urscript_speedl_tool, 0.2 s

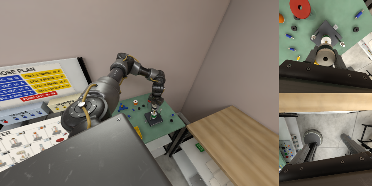R 571 311 -269, 0 100 0, 56 0 -83, 110. L 126 606 516, 0 100 0, 79 0 -61, 46. Head 56 41. Camera 1630, 0 65 76, 100 0 0

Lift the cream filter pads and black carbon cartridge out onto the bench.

speedl(in_tool([0.001, 0.000, 0.000, 0.00, 0.00, 0.00]), a=5) # right
rq_move(0) # right
speedl(in_tool([-0.120, -0.118, -0.105, 0.00, 0.00, 0.00]), a=5) # left
rq_move(171) # left
set_head([0.00, 0.00])
